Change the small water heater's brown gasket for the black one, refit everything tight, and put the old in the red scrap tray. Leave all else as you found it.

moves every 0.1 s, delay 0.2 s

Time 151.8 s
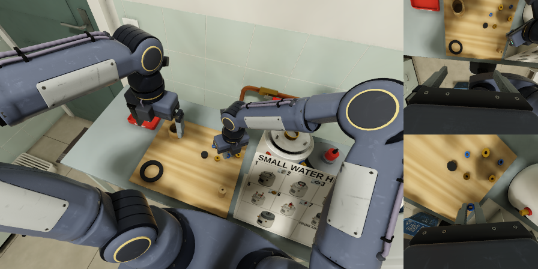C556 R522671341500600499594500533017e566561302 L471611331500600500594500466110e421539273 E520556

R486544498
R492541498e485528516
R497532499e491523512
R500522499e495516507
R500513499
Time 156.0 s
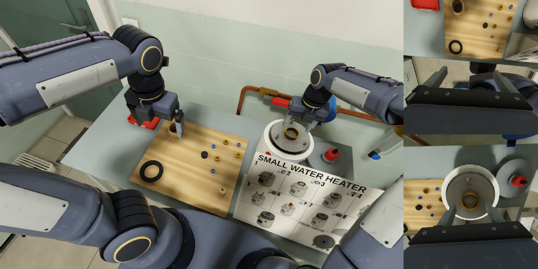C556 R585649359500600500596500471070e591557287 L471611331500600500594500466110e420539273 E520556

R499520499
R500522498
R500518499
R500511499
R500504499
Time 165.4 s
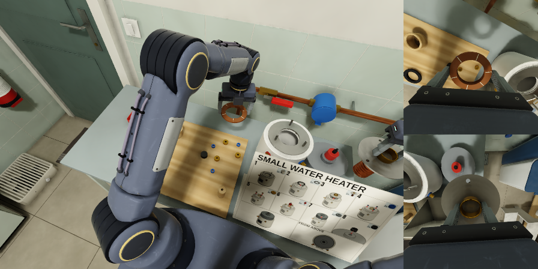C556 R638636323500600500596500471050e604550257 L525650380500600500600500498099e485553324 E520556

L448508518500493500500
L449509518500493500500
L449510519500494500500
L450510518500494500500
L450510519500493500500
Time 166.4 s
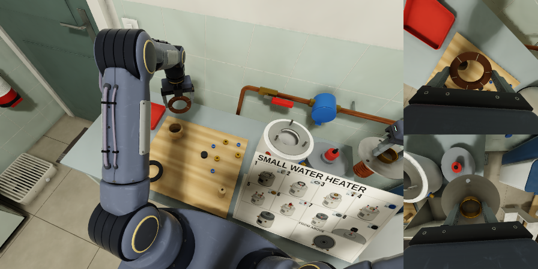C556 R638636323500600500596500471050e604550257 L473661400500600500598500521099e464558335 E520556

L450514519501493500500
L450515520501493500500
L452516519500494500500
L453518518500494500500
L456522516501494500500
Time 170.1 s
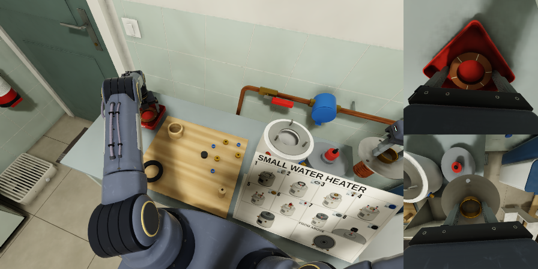C556 R639636323500600500596500471050e605550257 L429701419500600500590500543110e443601353 E520556

L500492499
L500479499
L501469494
L503466485
L506470473e507456488
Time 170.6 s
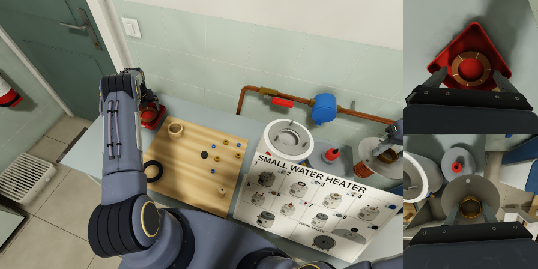C556 R639636323500600500596500471050e605550257 L429696418500600500590500543110e443598352 E520556

L508473461
L509478453
L510482450
L510485447
L510488448
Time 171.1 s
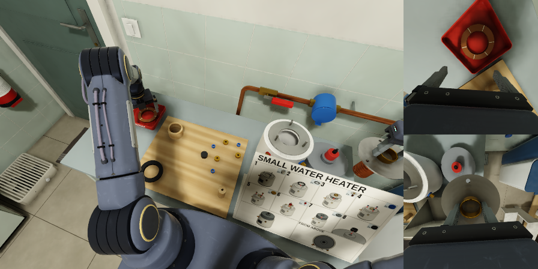C556 R638636323500600500596500471050e605550257 L433682400500600501590500543110e446573344 E520556

L510491447
L511495447
L511498446
L511501447
L511505448
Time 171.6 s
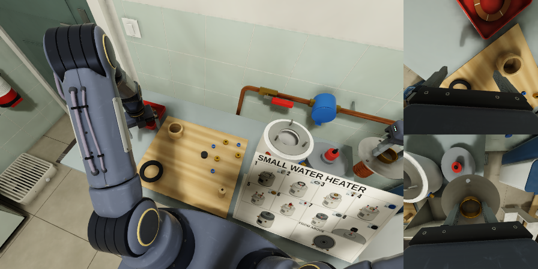C556 R639636323500600500596500471050e605550257 L439677372500600501590500543110e447554330 E520556

L510508448
L509512452
L508518459
L505522471
L502523486
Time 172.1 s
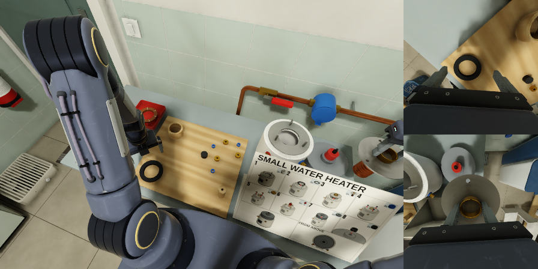C556 R639636323500600500596500471050e605550258 L445683343500600501590500543110e448549324 E520556

L500518494
L500508498
hold
hold
hold
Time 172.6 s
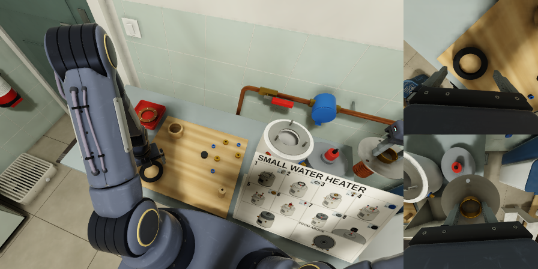C556 R639636323500600500596500471050e605550257 L446691339500600500590500543110e447554330 E520556

hold
L499500500
L498500501
hold
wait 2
L499510500
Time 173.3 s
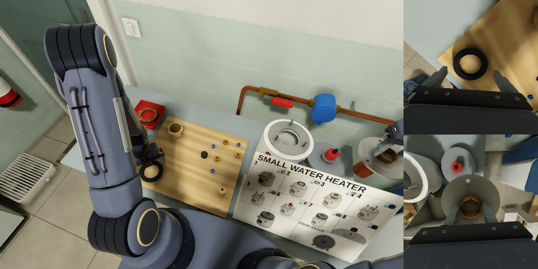C556 R639636323500600500596500471050e605550257 L446691340500600500590500543110e447554330 E520556

L498520501
L498522501
L499519500
L499511499
L499505499
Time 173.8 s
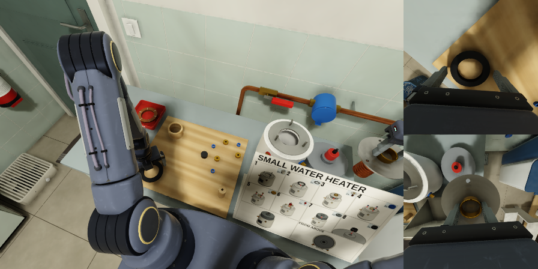C556 R639636323500600500596500471050e605550257 L445699340500600500590500543110e446562337 E520556

hold
hold
L499499499500500500475
hold
hold
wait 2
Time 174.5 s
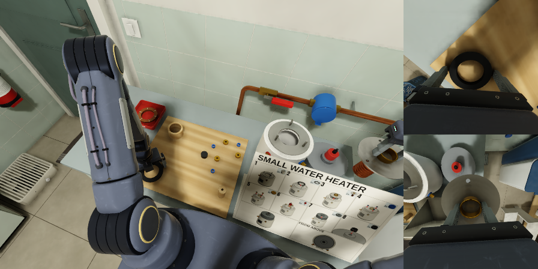C556 R639636323500600500596500471050e605550257 L445701340500600500590500543110e445564338 E520556

hold
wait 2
L500496500
L501490500
L509481500500502500500
L519473501500504500500
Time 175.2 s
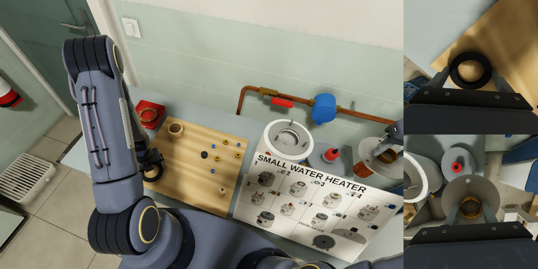C556 R639636323500600500596500471050e605550257 L445700340500600500590500543099e446563337 E520556

L530469503500506500500
L539469504500507500500
L543472504500507500500
L545473505500507500500
L545475506500507500500
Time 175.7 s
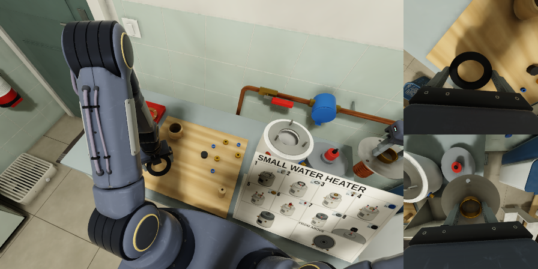C556 R639636323500600500596500471050e605550257 L460685342500600500594500534099e462548324 E520556

L547476505500507499500
L547477505500507499500
L546477505500507500500
L547477505500507500500
L547478505500507499500
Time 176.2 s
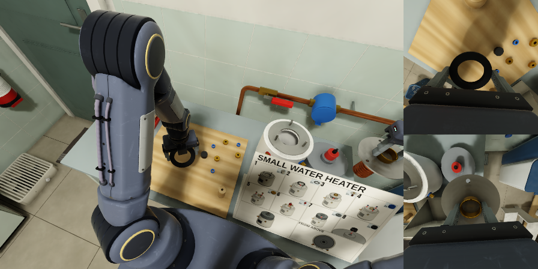C556 R638636323500600500596500471050e604550258 L483673345500600500597500523099e473543314 E520556

L547479506500507499500
L546480506500507500500
L547480506500507500500
L546481506500507499500
L548481506500507499500
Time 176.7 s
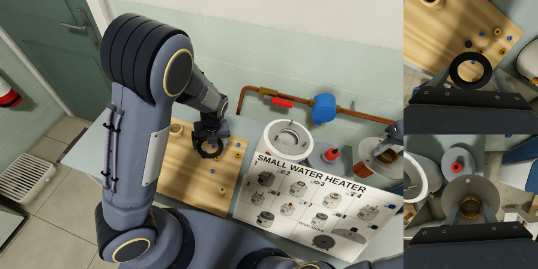C556 R638636323500600500596500471050e604550257 L512660348499600500600501508099e485541306 E520556

L548482507500507500500
L548483507500507500500
L548483507500507499500
L549484506500507499500
L549484507500507499500
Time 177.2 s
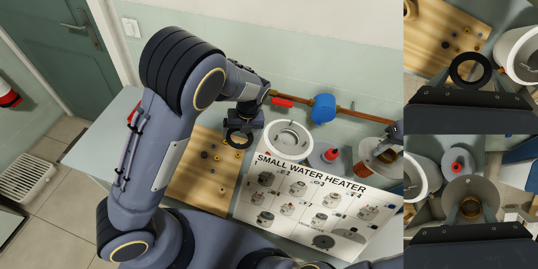C556 R638636323500600500596500471050e604550257 L539651352499600500600501495099e496547306 E520556

L549485507500507499500
L548487507501507499500
L549489507501507500500
L550491507500507500500
L543498506500506499500
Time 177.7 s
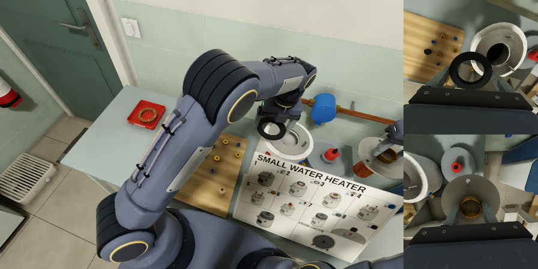C556 R638636323500600500596500471050e604550257 L563644356500600500599500483099e507556308 E520556

L533504505500505499500
R498496499 L518511503501503499500
L506515501
L500510499500501499500
L499503499
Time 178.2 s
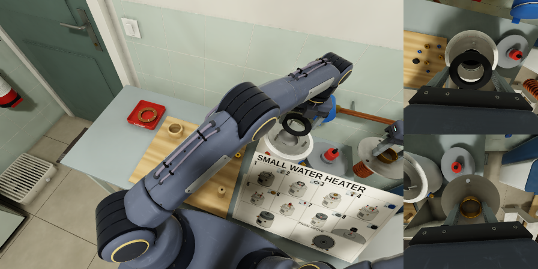C556 R638636323500600500596500471050e604550257 L583644358499600500596501474099e520574313 E520556

hold
hold
hold
hold
L497498499
hold
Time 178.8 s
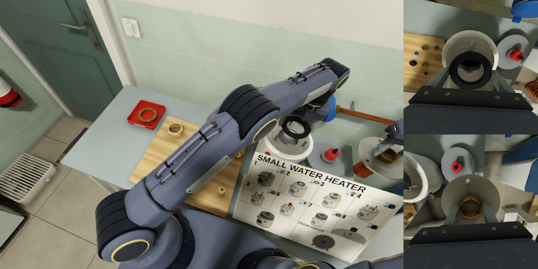C556 R638636323500600500596500471050e604550257 L584647359500600500596500473099e521576313 E520556

hold
hold
L498510499
L497520499
L497526499
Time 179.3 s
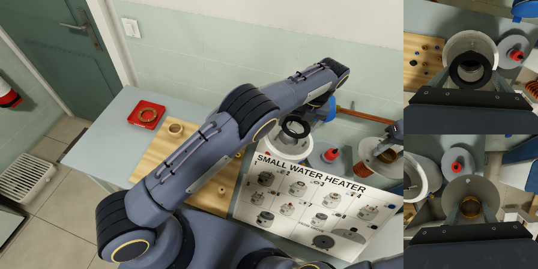C556 R638636323500600500596500471050e604550257 L584647359500600500596500473099e521575313 E520556

L498525499
L499519499
L499513499
L499508499
L498507499
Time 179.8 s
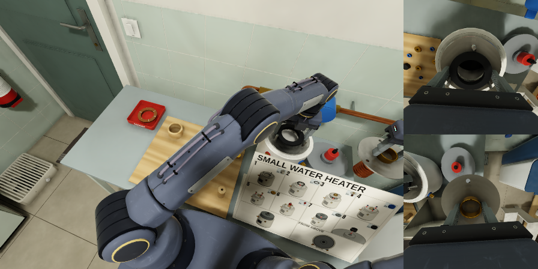C556 R638636323500600500596500471050e604550257 L584661358500600500596500473099e522579314 E520556

L498504499
hold
hold
L499500499500500500514
hold
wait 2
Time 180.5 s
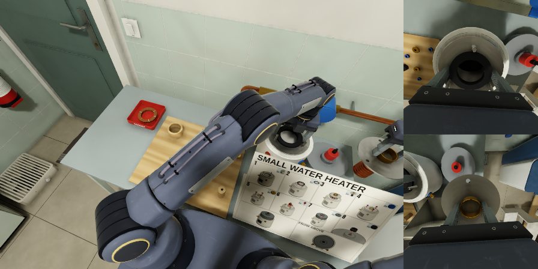C556 R638636323500600500596500471050e604550257 L584663359500600500596500473099e523580315 E520556

hold
hold
L498495499
L498487499
L499478499
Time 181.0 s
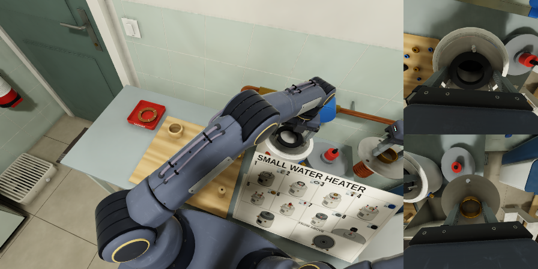C556 R638636323500600500596500471050e604550257 L584662358500600499596500473110e523580314 E520556

L498471499
R493493503 L493469501
R483488509 L484470505
R472481516 L472474510
R464476522 L459477515
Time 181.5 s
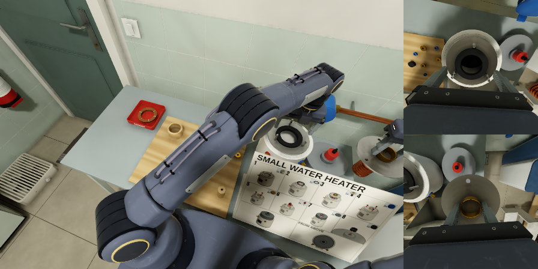C556 R635634325500600500596500471050e603549258 L581648359500600500596500473110e519573314 E520556

R460474525 L452481517
R459475526 L450484518
R457477527 L449487519
R456480527 L450489518e473482503
R456487527 L450490518e474484503
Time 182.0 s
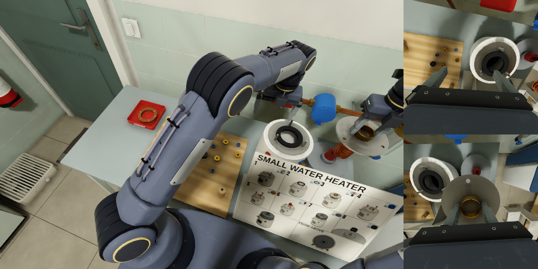C556 R617623337500600500596500471050e598547262 L559639368500600500596500473110e506560315 E520556

R455494527 L450490519e473487505
R454501528 L448492520e472490507
R455508526 L448493520e474492507
R463516521 L449493520e475494507
R474523514 L450493520
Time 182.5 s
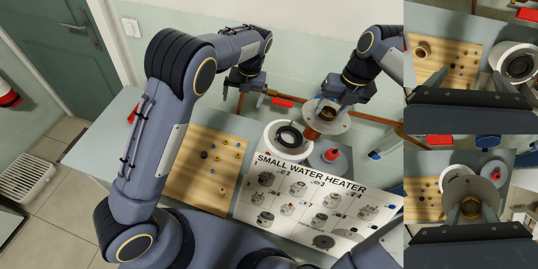C556 R593621352500600500596500471050e592548273 L533635379500600500596500473110e491551317 E520556

R486530508 L450494520
R495534502 L450495520
R499535499 L450495521
R500534498 L449494521
R500529498 L449495521
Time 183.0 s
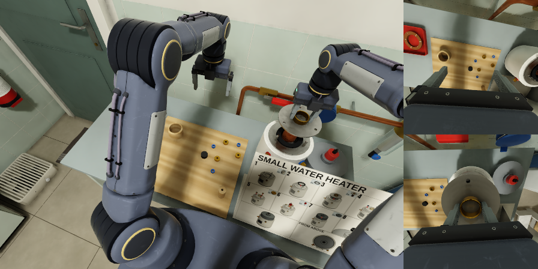C556 R584637358500600500596500471050e589553283 L506632390500600500596500473110e477549321 E520556

R500521499 L450495521
R499511499 L456495518
L466496514
R500498498 L478497508
L491499503
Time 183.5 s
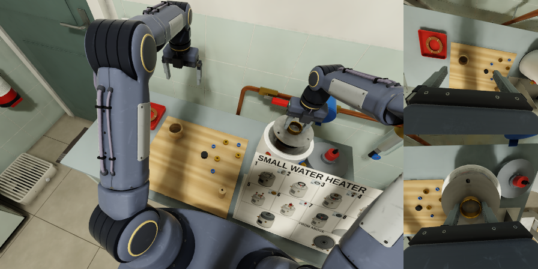C556 R584650358500600500596500471050e591558287 L480629402500600500596500473110e466551326 E520556

hold
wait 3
L500499498
R501498498 L501499498
hold
hold
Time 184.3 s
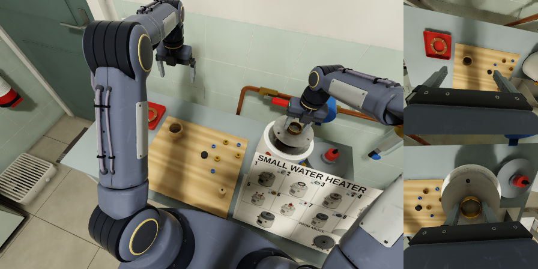C556 R584650358500600500596500471050e591558287 L477629403500600500596500473110e464552328 E520556

hold
R499498499
R499500499
R500503498
R500506498
R500510499
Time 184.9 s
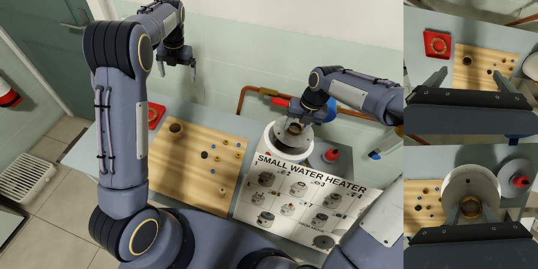C556 R584651358500600500596500471050e591558288 L477629403500600500596500473110e464552328 E520556

R500513499
R500511499
R500507499
R499502499
hold
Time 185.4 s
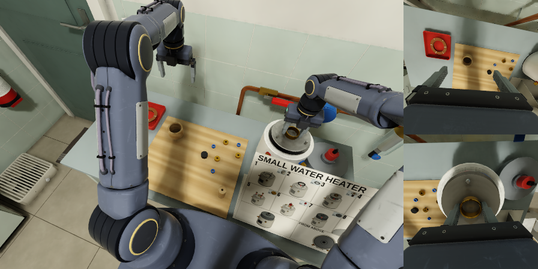C556 R584657358500600500596500471050e591560290 L477629403500600500596500473110e464552328 E520556

R499498499
hold
R500500499500500500520
hold
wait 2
R500497499e504502499
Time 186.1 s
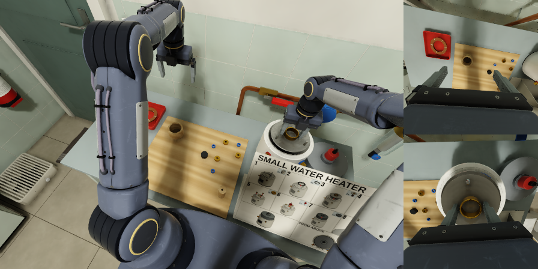C556 R584659358500600500596500471070e592561290 L477629404500600500596500473110e465552328 E520556

R500485498
R499473499500499500466
R493470501500496500500
R485473504500494500500 L500499499
R472482509500491500500
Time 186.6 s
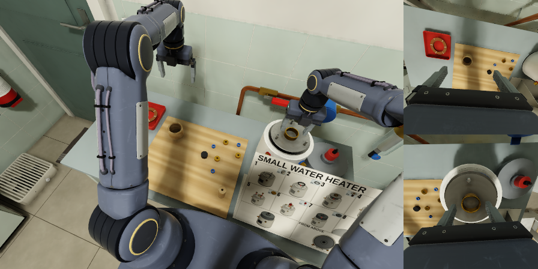C556 R583650359500600500596500474070e591558288 L477629404500600500596500473110e465552328 E520556

R460491514500489500500
R454502515500488500500
R453510516500488500500
R456520515500488500500
R460528513500488500500
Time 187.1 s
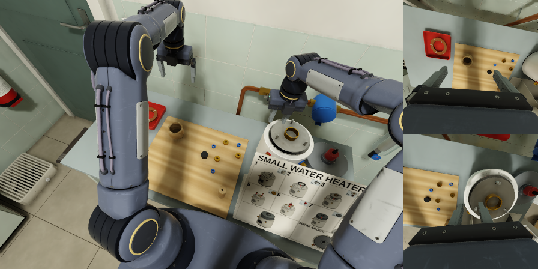C556 R563647366500600500600500493036e582560295 L477629404500600500596500473110e465552328 E520556

R467535511501488500500
R472541509501488501500
R480545506501489501500
R486548504501489500500e494532519
R491549502500488500500
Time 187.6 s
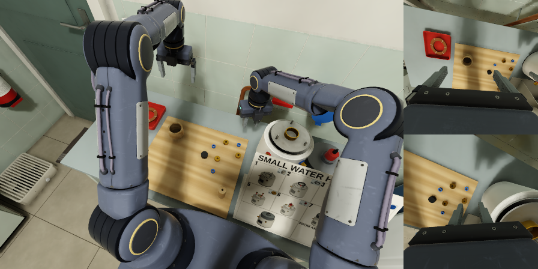C556 R545668372500600500599500516036e573573308 L477629404500600500596500473110e465552328 E520556

R495548501500489500500
R498540500501492500500
R500529498501495500500
R501514499
hold
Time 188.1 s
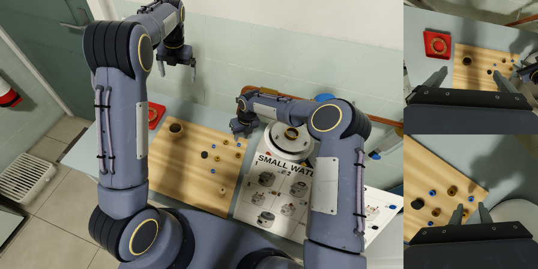C556 R543689373500600500595500532036e571586314 L477629404500600500596500473110e465552328 E520556

hold
hold
R500499498
R500501498
R500509498
R501518498
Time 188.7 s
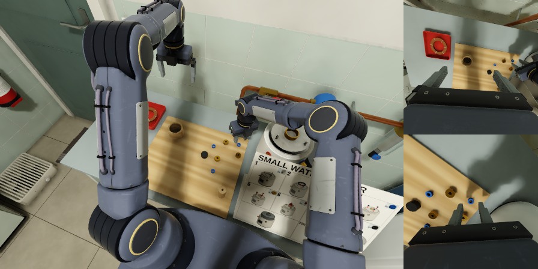C556 R543692373500600500594500533036e571588315 L477629404500600500596500473110e465552328 E520556

R501521498
R501519498
R500511498
R500504499
hold
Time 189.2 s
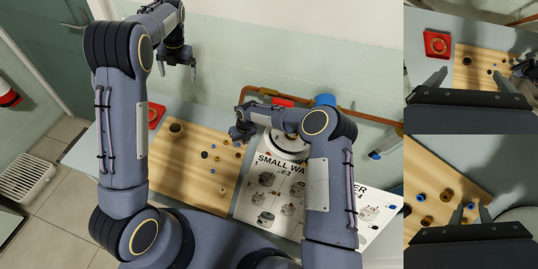C556 R543701373500600500594500533036e570593317 L477629404500600500596500473110e465552328 E520556

hold
R500499499500500500471
hold
hold
hold
hold
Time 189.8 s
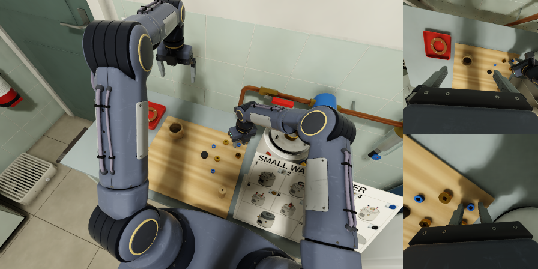C556 R543701373500600500595500533027e570594317 L477629404500600500596500473110e465552328 E520556

hold
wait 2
R500496499
R500489499
R501475499
R504461499
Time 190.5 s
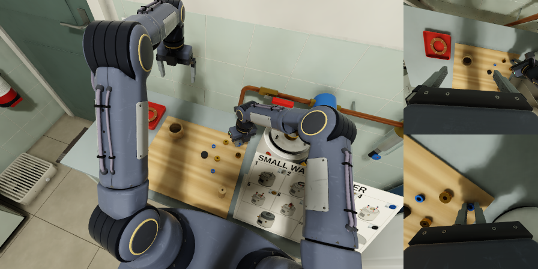C556 R543700373500600500594500533016e570594317 L477629404500600500596500473110e465552328 E520556

R508451499
R511447499e513473486
R515448499
R519448500
R521450500
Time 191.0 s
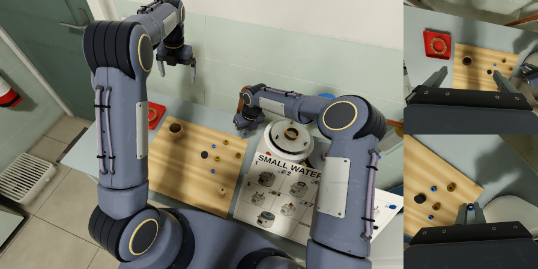C556 R547674373500600500595500533016e576578310 L477629404500600500596500473110e465552328 E520556

R524451500
R527452500
R530453500
R534459499
R540463499
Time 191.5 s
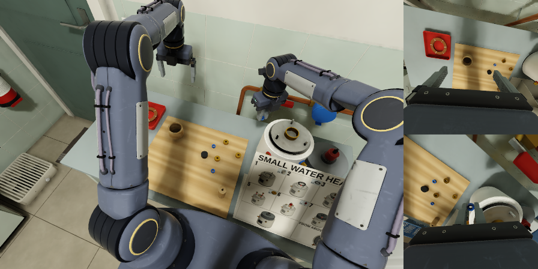C556 R559650374500600500595500533016e580568302 L477629404500600500596500473110e465552328 E520556

R545475497
R547486496
R542498496
R532509496
R517518497
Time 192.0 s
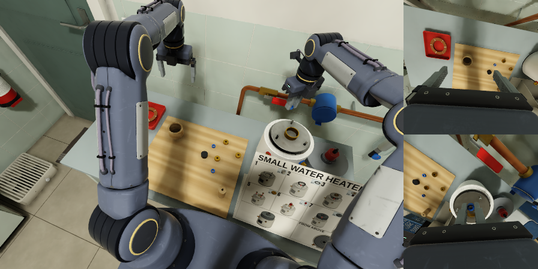C556 R584637373500600500594500533016e590565295 L477629404500600500596500473110e465552328 E520556

R507522498e509511504
R501515499
hold
hold
hold
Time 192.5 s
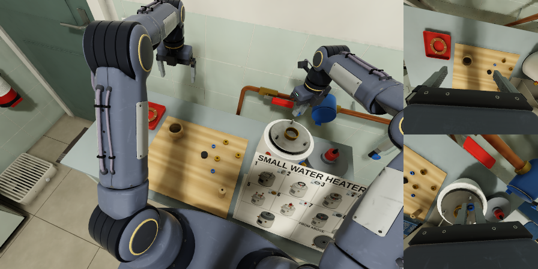C556 R589645372500600500595500533016e593568296 L477629404500600500596500473110e464552328 E520556

R499509499
R498519500
R498520500
R499516499
R500514498
R500514498
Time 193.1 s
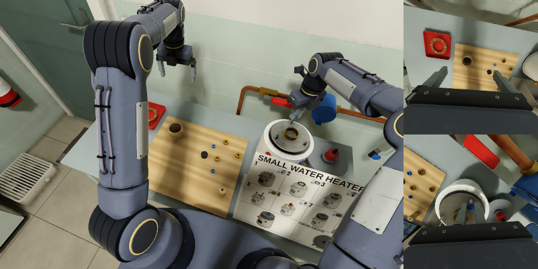C556 R588651373500600500594500533016e593570297 L477629404500600500596500473110e465552328 E520556

R500513499
R500511499
R500506499
R500502499
hold
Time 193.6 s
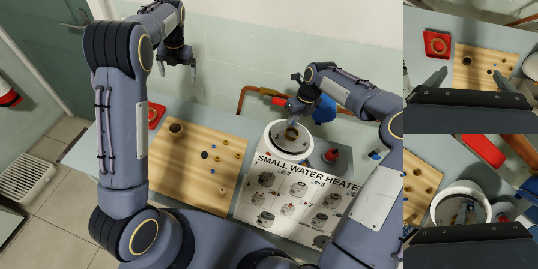C556 R588658372500600500595500533016e594573299 L477629404500600500596500473110e465552328 E520556

hold
R500500499500500500520
hold
hold
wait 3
R500496498
